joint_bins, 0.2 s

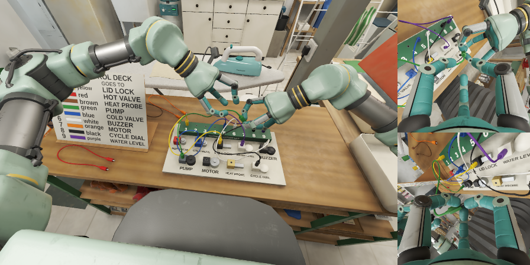R joints 67 48 -60 109 -99 82 1, 470 -98 1014, 0 71 -71, -87 -35 -35, 10, tips 0 -15 132, 9 5 130, -12 7 132. L joints 89 33 -78 107 -94 68 -36, 470 -33 1088, 0 -71 -71, 0 -71 71, 34, tips 0 25 147, 21 -13 147, -22 -12 147. Torso joints 377. Base. Camera 102 8 1406, 62 7 -78, 12 -99 0

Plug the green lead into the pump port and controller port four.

128 128 128 128 128 128 128 12 128 128 128 128 128 128 128 128 128 130 124 127 126 127 129 131 61 128 128 128 128 128 128 128 128 128 128 128 128 128
